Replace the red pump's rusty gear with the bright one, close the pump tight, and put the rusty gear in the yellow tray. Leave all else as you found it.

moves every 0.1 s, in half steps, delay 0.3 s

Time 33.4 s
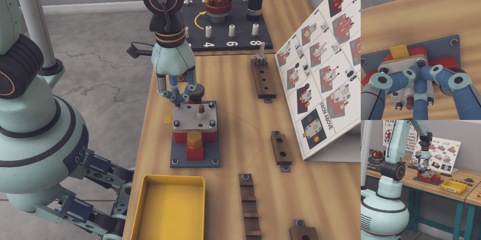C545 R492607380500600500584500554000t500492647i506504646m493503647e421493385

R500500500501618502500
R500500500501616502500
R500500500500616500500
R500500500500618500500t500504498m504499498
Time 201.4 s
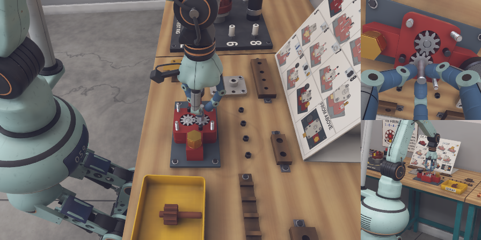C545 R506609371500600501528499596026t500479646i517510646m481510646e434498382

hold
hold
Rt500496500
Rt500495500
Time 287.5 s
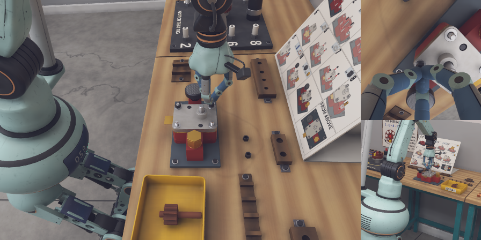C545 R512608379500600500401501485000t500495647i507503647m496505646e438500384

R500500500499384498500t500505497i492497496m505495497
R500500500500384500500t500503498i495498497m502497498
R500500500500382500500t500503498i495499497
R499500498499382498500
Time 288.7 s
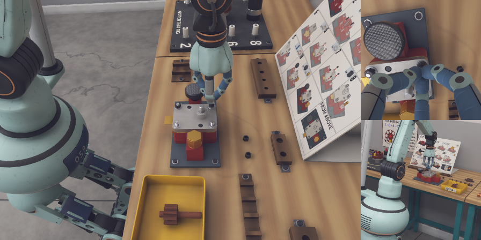C545 R512608379500600500593500464000t500494646i508504647m495505646e438500384

R500500500500384500500
R500500500498382501500
R500500500499382498500
R500500500499382498500
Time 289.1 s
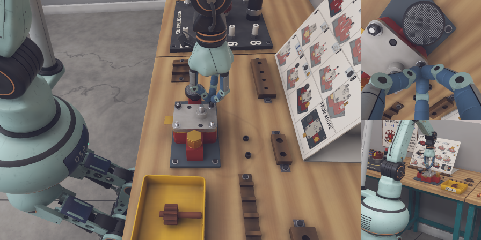C545 R512608379501600500591499541000t500493646i508504647m495505646e438499384

R500500500499384498500
R500500500499382498500
R500500500497380500500
R500500500497382500500
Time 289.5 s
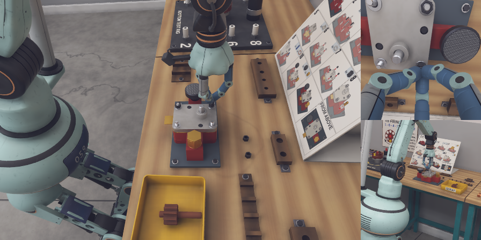C545 R512608379501600500515499599000t500493646i508504647m495505646e438499384

R500500500500384500500
R500504500500380500500
R500510500499382498500
R500518500499436498500
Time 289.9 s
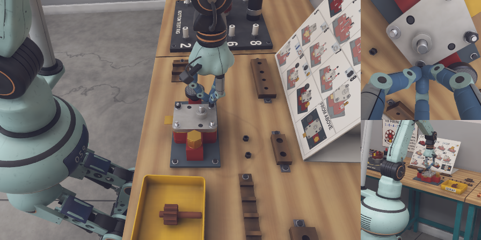C545 R512608379500600500441500580000t500493646i508504647m495505646e438499384

R500526500500530500500
R500524500501596502500i494498498
R498524501503616503500t500506497i489495494m507493496
R498524501503620503500t500510495i485492491m512490492
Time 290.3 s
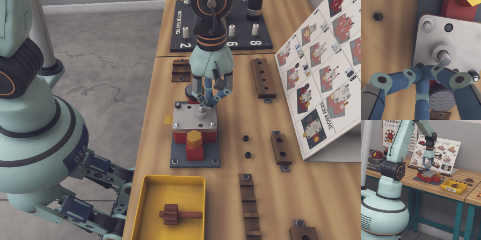C545 R513610379501600500415501553000t500494645i508504647m496506645e439500384

R498524501503622503500
R498524501501618504500t500510496i484492491
R500524500501618504500
R500524500501620502500t500510496i484491491m512489493
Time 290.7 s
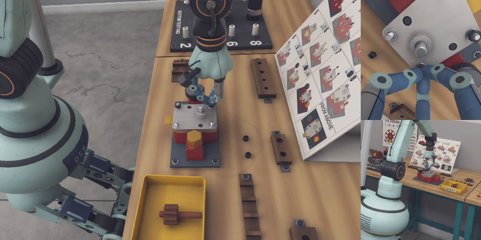C545 R512610379501600500487500599000t500495645i508504646m496506645e439500384

R500524500501622502500
R500524500503618503500m512489492
R500524500503620503500t500510495
R500524500501622502500
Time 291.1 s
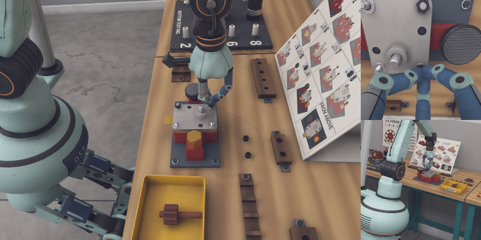C545 R512610379501600500569499572000t500496645i508504647m497506646e439500384

R500524500501622502500
R500524500501622502500
R500524500503622503500t500508496i487493492m509490494
R500524500503622503500
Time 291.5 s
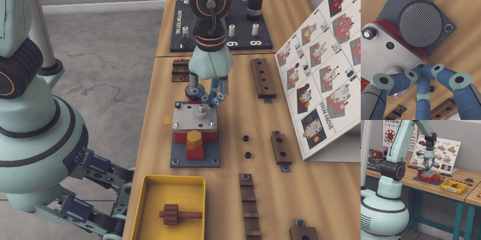C545 R512610379501600500600499492000t500496645i508504647m497506646e439500384

R499524498501622502500i486492492m510490493
R499524498501622502500t500509496i485492491m511489493
R499524498503620503500t500510495i484491490m511489492
R499524498503622503500
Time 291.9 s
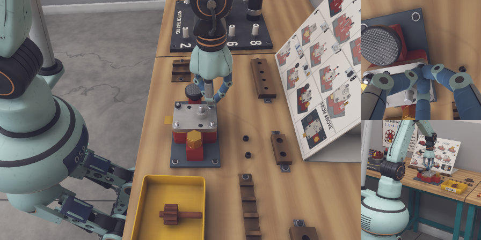C545 R512610379501600500555499416000t500496645i508504647m497506645e439500384

R499524498500618503500
R499524498500622503500
R499524498503622503500
R499524498503620503500
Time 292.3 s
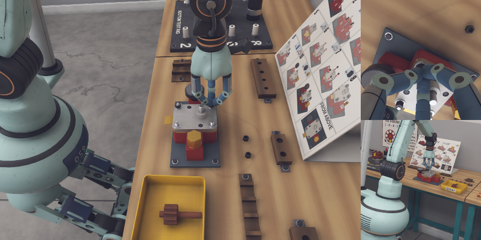C545 R513610379501600500470501405000t500496645i508504647m497506645e439500384

R497524500500618503500
R497514500500594503500
R497496500500546503500
R497486500
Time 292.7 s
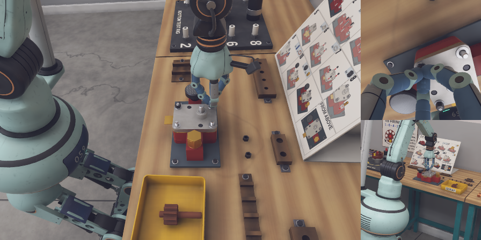C545 R513610379501600500406501465000t500496645i508504647m497506645e439500384

R500488500
hold
hold
R500500500500450500500
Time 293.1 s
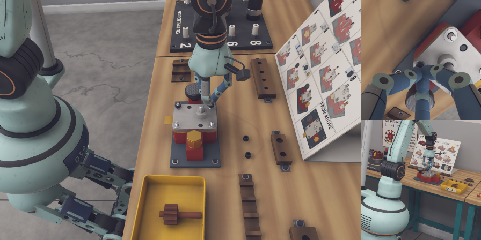C545 R512608379500600500401500484000t500495646i508503647m496505646e438500384

R500500500500400500500
R500500500500386500500
R500500500499382498500t500505498i492496496m505494497
R500500500499382498500t500503499i495498498m502496499
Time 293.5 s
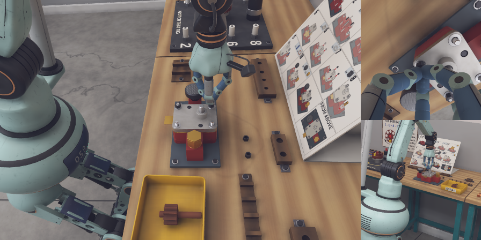C545 R512608379500600500413500450000t500495646i508503647m496505646e438500384

R500500500500382500500m502496498
R500500500500380500500t500503498i494498497
R500500500500382500500
R500500500499384498500
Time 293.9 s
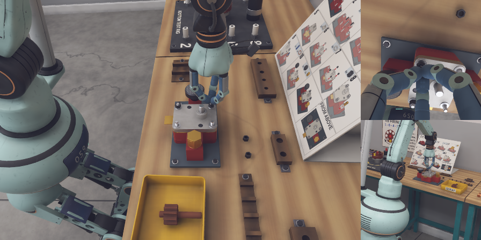C545 R512608379500600500497500400000t500494647i508504647m495506647e438500384

R500502500499382498500
R500500500500380500500
R500500500500380500500
R500500500499380498500
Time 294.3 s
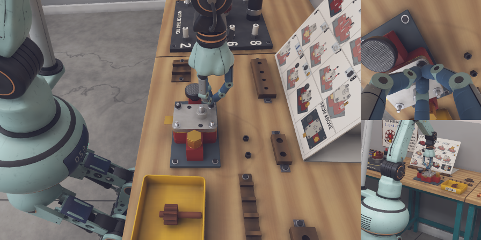C545 R512608379501600500568500426000t500494647i508504647m495505646e438499384

R500500500499382498500
R500500500500384500500
R500500500500382500500
R500500500499382498500
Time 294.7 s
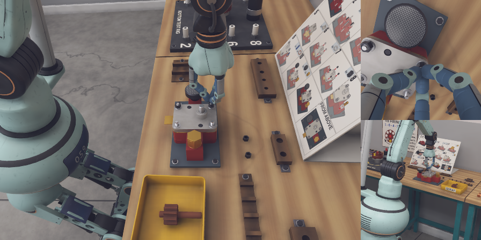C545 R512608379501600500600499507000t500494647i508504647m495505646e438499384

R500500500499380498500
R500500500499382498500
R500502500499382498500m503497498
R500500500497382500500
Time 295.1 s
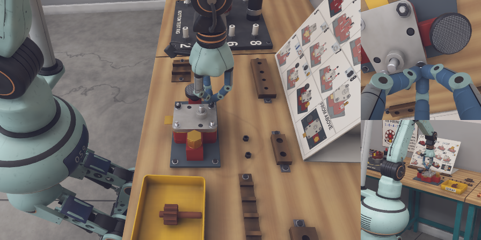C545 R512608379500600501556499583000t500494647i508504647m495505646e438500384

R500500500497382500500
R500500500499380498500
R500502500500382500500
R500506500500382500500
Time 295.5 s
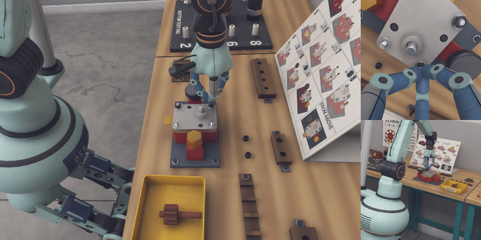C545 R512608379500600500470500595000t500494647i508504647m495506646e438500384

R500514500499400498500
R500522500499480498500
R500524500500570500500
R500526500501610502500t500506497i490495494m507493496
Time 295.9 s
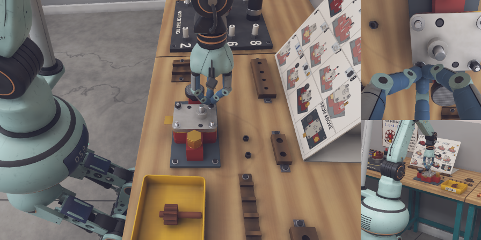C545 R512610379500600500409500541000t500494647i508504647m495506646e439500384

R498524501503620503500t500510495i484492490m512490492
R498524501503622503500
R498524501503620503500m511489492
R498524501503622503500t500510495i484491490m512489492
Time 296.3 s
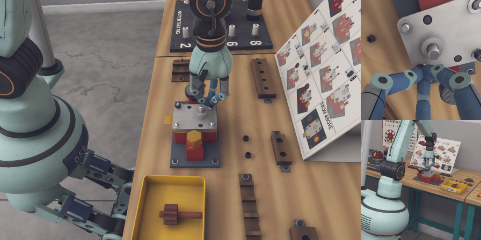C545 R513610379502600500455501589000t500495645i508504647m496506645e439500384

R498524501503622503500
R498524501503620503500
R498524501503622503500
R500524500503620503500
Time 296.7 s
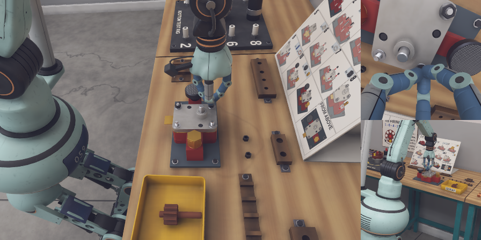C545 R512610379501600500540499592000t500496645i508504647m497507645e439500384

R500524500503620503500
R500524500501622502500
R500524500501622502500
R500524500503620503500
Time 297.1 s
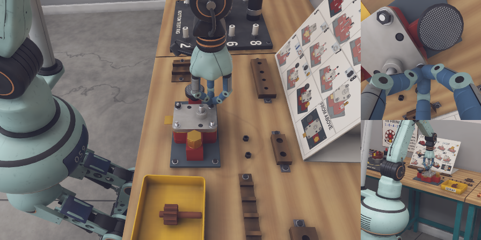C545 R512610379501600500597499525000t500496645i508504647m497507645e439500384

R500524500503622503500
R500524500501620502500
R500524500501618502500
R499524498503620503500
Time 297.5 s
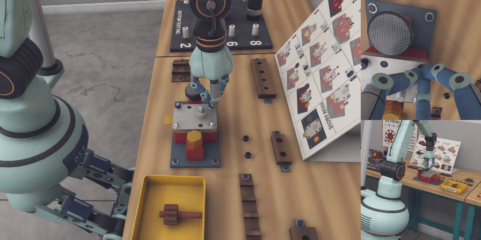C545 R512610379501600500579499439000t500496645i508504647m497507645e439500384

R499524498503622503500
R499524498501622502500
R499524498500622503500
R499524498501620504500
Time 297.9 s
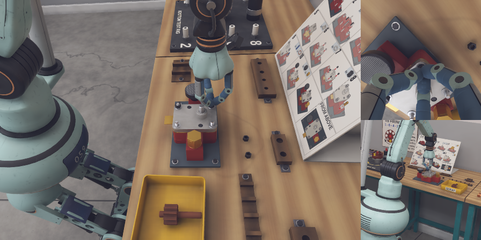C545 R512610379501600500503500400000t500496645i509504647m497506645e439500384

R499524498503620503500
R499524498501620502500
R499520498500612503500
R499504498500572503500
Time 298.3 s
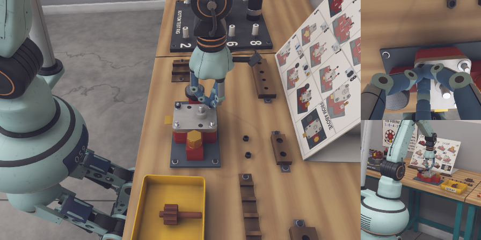C545 R513610379501600501423501436000t500496645i509503647m497506645e439500384

R497488500
R498486501
R500492500500502500500
hold
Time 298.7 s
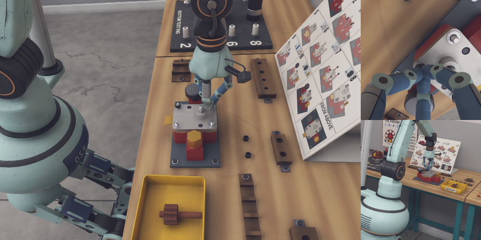C545 R512609379500600500401500484000t500495646i508503647m497506646e438500384

hold
R507486492500458500500i485493491
R512474483500414500500t500505497i490496494m506493495
R520482468500398500500t500494500i500502498m495499499
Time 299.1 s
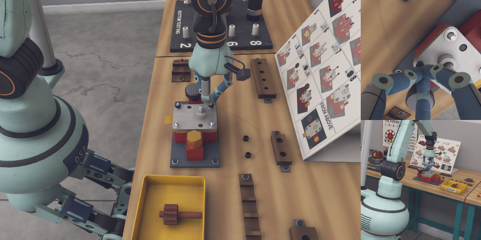C545 R512608379500600500401500485000t500495646i508503647m497506646e438500384

R530494455499394498500t500487501i507506500m488503501
R536500450499390498500t500488501i508506500m488504501
R535500448499388498500
R535500448499388498500
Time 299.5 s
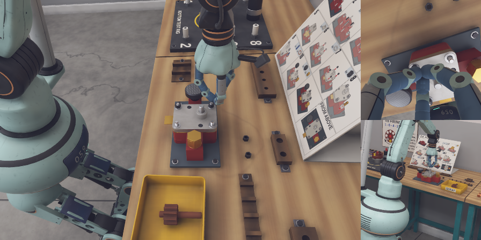C545 R517605372500600500435500424004t500489646i509505646m492506645e440501382

R534502449499388498500m499500500
R530508455499390498500
R528514462499390498500
R523522468499392498500
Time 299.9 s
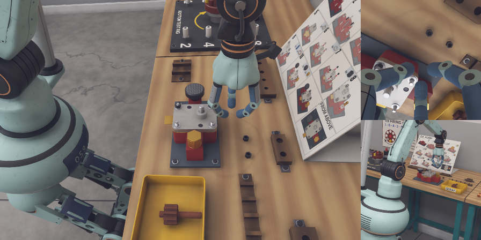C545 R525605360500600500525500403021t500482647i516509647m484509646e447505378

R520530474499388498500
R513538481499390498500
R508546488497392500500
R505546493497402500500
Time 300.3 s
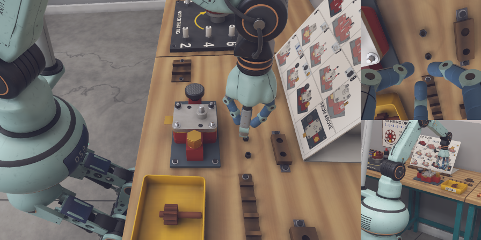C545 R530609354500600501582500443021t500482647i516509647m484509646e453510375

R503542497499418498500
R500526500499452498500
R498508501500484500500
hold
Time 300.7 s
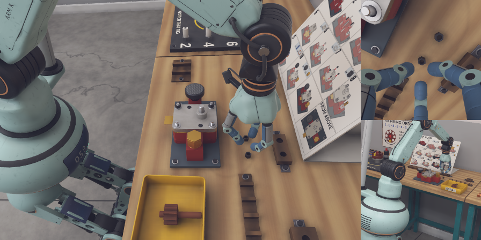C545 R531619352500600500599500513021t500482647i516509647m484509646e458514373

hold
R503520497500466500500
R505538496500436500500
R503542497500448500500
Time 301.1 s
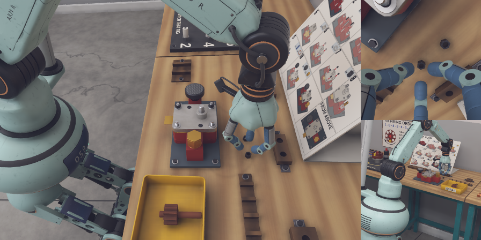C545 R531620352500600500598500520021t500482647i516509647m484509646e458514373

R502532499499472498500
R500518500499488498500
hold
R501506502
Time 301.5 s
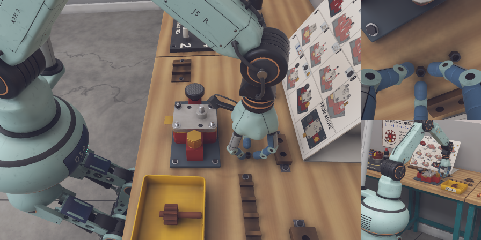C545 R532628351500600500585500553021t500482647i516509647m484509646e461518372

hold
Rt500504500i496498500m504498500
hold
Rt500505500i496498500m504498500
Rt500504500i496498500m504498500
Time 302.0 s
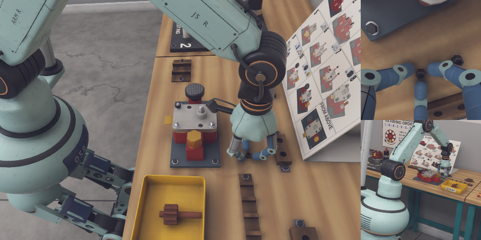C545 R532628351500600500584500555020t500482646i516509646m485509646e461518372

Rt500504500i496498500m504498500
Rt500504500i496498500m504497500
Rt500502499i497498498m504498498
Rt500505497i493496495m508496495
R500502500501500502500t500508495i489494493m511494493
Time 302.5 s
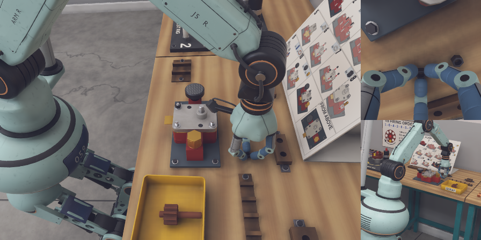C545 R532628352501600500584500555010t500487647i512507647m489506647e461518372

R500482500500496500500
R500456500500492500500
R497428503500490500500i490495495
R493412503500486500500
R468416511500482500500
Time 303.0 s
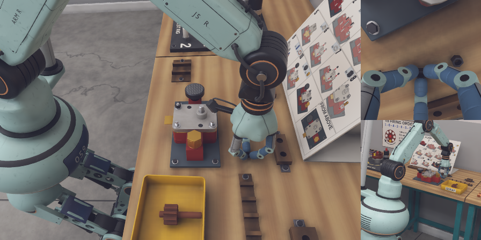C545 R532625352500600500582500557008t500488646i511506646m490506646e460516373

R441432517500478500500
R419460524500480500500
R410486529501482502500
R403498533501482502500
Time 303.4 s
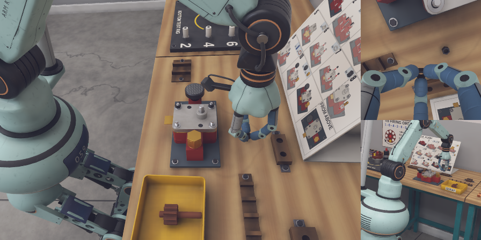C545 R527608353501600500575500566008t500488646i511506646m490506646e448506376

R404502531498484501500
R410502529498486501500
R422504525501486502500
R446512516501488502500
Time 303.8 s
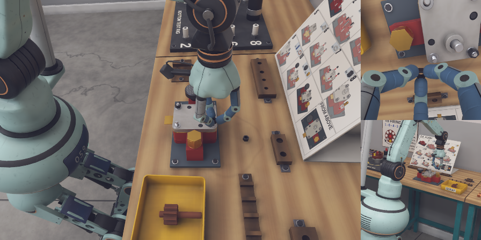C545 R507605359501600500565499576008t500488646i511506646m490506646e431497381

R471520508501492502500
R490516503
R498506501
hold
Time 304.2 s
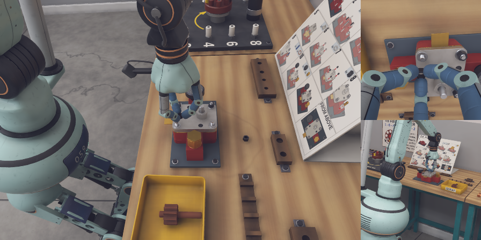C545 R492606364501600500557499582008t500488646i511506646m490506646e423494383

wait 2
R500502500
R500504500
R500508500
R500510500
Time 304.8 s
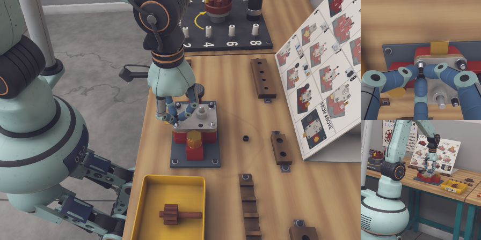C545 R491608364500600500557499582008t500488646i511506646m490506646e423494383

R500510500
R500508500
R500508500
R500510500
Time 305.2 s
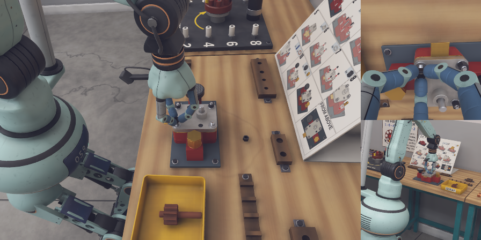C545 R491610364500600500557499582008t500488646i511506646m490506646e424494383

hold
R500500500
hold
hold
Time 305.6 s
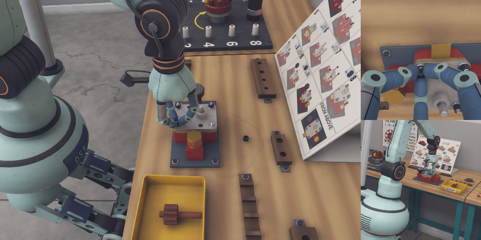C545 R491611364500600500557499582008t500488646i511506646m490506646e425494383

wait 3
Rt500506497i492495495m509495495
Rt500503499i496497498m504498498
Rt500499500i501500500m499500500
Rt500497500i502501500m498501500
Ri502502500m498501500
Rt500498500i502501500
Ri501501500m499501500
R500488500t500499500i501501500m498501500
R500474500t500499500m498501500
